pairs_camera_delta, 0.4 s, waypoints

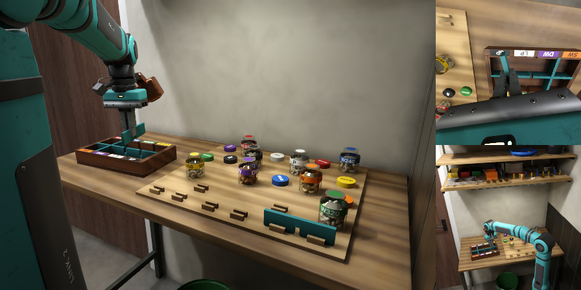R -253 -38 808, 3 95 31, -98 -3 21, 7. Camera 331, -2 -95 -31

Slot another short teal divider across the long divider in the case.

position x=-53 y=+6 z=+57 rotation rx=+0.3 ry=+13.3 rz=+5.1 grip=-7
